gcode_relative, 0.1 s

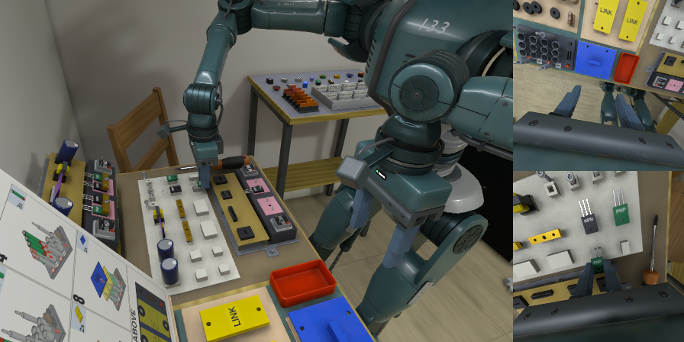R 464 -154 38, 0 0 -100, -4 -100 0, 19. L 329 274 216, 0 0 -100, 0 -100 0, 62. Base. Camera 609 520 534, -32 -76 -56, -94 35 6

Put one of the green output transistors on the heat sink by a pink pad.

T1 G91 G1 X-10.2 Y13.1 Z6.2 A0.0 B0.0 C0.5 S16.3
